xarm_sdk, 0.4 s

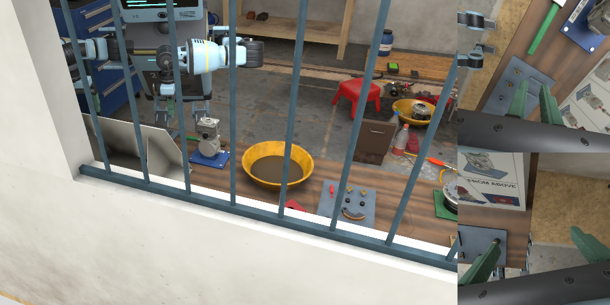R 495 -284 167, -1 -1 -100, 0 -100 1, 110. L 470 46 142, 1 0 -100, 100 -1 1, 20. Base. Camera 1686 266 846, -80 0 -60, 0 100 -1
right.set_servo_cartesian([495.2, -284.0, 167.3, 179.7, 0.8, 0.0])
right.set_gripper_position(850)
left.set_servo_cartesian([469.8, 45.6, 142.1, 179.7, 0.1, 89.2])
left.set_gripper_position(152)
base.move(0.0, 0.0, 0.0)

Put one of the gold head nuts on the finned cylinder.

right.set_servo_cartesian([495.3, -284.1, 167.1, 179.7, 0.8, 0.0])
left.set_servo_cartesian([417.0, -19.4, 85.3, 179.9, 0.4, 98.4])
